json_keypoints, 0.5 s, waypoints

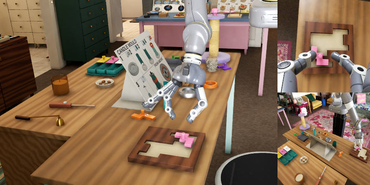R 353 537 121, 9 47 -88, 100 -2 9, 36, tips 0 -31 176, 30 122 159, 0 29 178, -30 124 157. Base. Camera 115 1490 613, 35 -86 -38, -93 -35 -6
{"arm": {"points": [342.0, 481.4, 226.1, 325.4, 538.0, 117.9, 381.1, 536.8, 123.2], "thumb": [0.0, -30.7, 175.6], "index": [30.3, 122.1, 159.4], "middle": [0.0, 28.6, 177.6], "ring": [-30.3, 124.4, 156.6]}, "base": [0.0, 0.0, 0.000]}

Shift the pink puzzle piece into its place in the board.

{"arm": {"points": [332.6, 476.9, 208.2, 321.3, 534.9, 100.0, 376.8, 528.2, 105.2], "thumb": [0.0, -30.8, 175.5], "index": [30.3, 125.5, 156.0], "middle": [0.0, 29.2, 177.5], "ring": [-30.3, 124.4, 156.4]}, "base": [-0.8, 0.0, 0.000]}
